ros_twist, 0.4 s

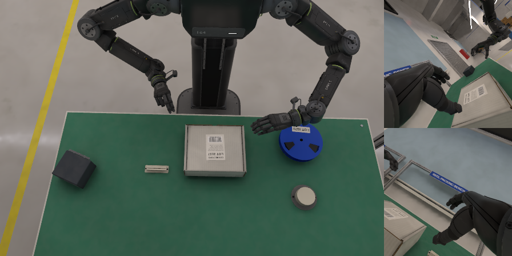R 350 -173 167, 77 36 -53, 54 10 84, 70, tips 12 -2 105, 20 81 105, 5 80 106, -9 34 55, -18 33 50. L 434 170 198, 18 -64 -74, -20 72 -67, 60, tips 12 -3 105, 18 -76 106, 4 -76 106, -11 -77 102, -23 -74 92. Base. Camera 891 -56 1194, -41 -3 -91, -4 100 -1

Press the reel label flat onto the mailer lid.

right_twist: {linear: {x: 0.000, y: -0.001, z: 0.000}, angular: {x: 0.00, y: 0.00, z: 0.00}}
right_gripper: {position: 0.070}
right_thumb: {thumb_x: 0.000, thumb_y: 0.000, thumb_z: 0.000}
right_index: {index_x: 0.000, index_y: 0.000, index_z: 0.000}
right_middle: {middle_x: 0.000, middle_y: 0.000, middle_z: 0.000}
right_ring: {ring_x: 0.000, ring_y: 0.000, ring_z: 0.000}
right_little: {little_x: 0.000, little_y: 0.000, little_z: 0.000}
left_twist: {linear: {x: 0.094, y: -0.182, z: -0.059}, angular: {x: 0.00, y: 0.01, z: 0.02}}
left_gripper: {position: 0.048}
left_thumb: {thumb_x: 0.000, thumb_y: -0.001, thumb_z: -0.001}
left_index: {index_x: -0.001, index_y: 0.001, index_z: -0.001}
left_middle: {middle_x: 0.000, middle_y: 0.004, middle_z: 0.000}
left_ring: {ring_x: 0.000, ring_y: 0.006, ring_z: 0.000}
left_little: {little_x: -0.001, little_y: 0.004, little_z: 0.000}
cmd_vel: {linear: {x: 0.000, y: 0.000}, angular: {z: 0.000}}
